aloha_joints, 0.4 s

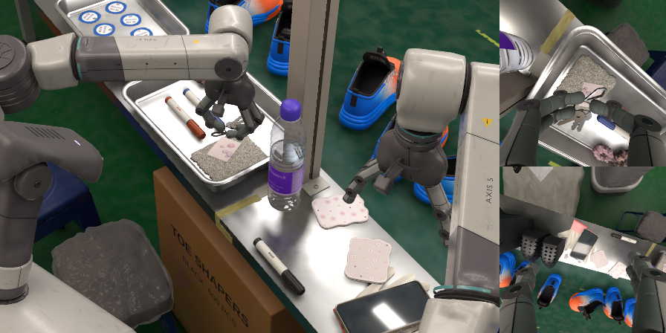R joints 162 56 -108 81 -67 116 116, 583 -347 311, 0 0 -100, 0 100 0, 126, tips 0 -75 146, 12 74 147, -12 74 147. L joints 126 18 -94 73 102 -93 -18, 764 83 81, -1 0 -100, -29 96 0, 11, tips 0 17 130, 12 -5 131, -12 -17 131. Torso joints 60. Camera -162 -609 1182, 57 40 -72, 59 -81 2
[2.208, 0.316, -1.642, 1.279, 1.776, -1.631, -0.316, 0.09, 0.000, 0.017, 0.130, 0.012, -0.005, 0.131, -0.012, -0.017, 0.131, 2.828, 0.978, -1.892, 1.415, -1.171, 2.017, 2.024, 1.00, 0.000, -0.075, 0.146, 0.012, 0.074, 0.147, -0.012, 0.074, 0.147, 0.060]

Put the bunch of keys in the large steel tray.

[2.117, 0.283, -1.669, 1.187, 1.705, -1.559, -0.239, 0.00, 0.000, 0.013, 0.128, 0.012, -0.006, 0.131, -0.012, -0.011, 0.127, 2.830, 0.979, -1.891, 1.416, -1.171, 2.018, 2.025, 1.00, 0.000, -0.075, 0.146, 0.012, 0.074, 0.147, -0.012, 0.074, 0.147, 0.060]
